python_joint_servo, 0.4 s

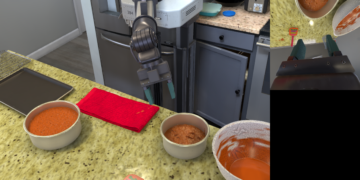R joints -34 146 146 16 -65 -3, 665 467 224, 21 45 -87, -58 78 26, 60. Torso joints 827. Camera 1326 905 817, -63 -52 -58, -59 81 -8
arm.servo_j([-0.589, 0.146, 0.146, 0.283, -1.134, -0.053])
arm.gripper.move(0.060)
torso.move(0.827)

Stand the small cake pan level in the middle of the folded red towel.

arm.servo_j([-0.589, 0.146, 0.146, 0.284, -1.132, -0.054])
torso.move(0.779)
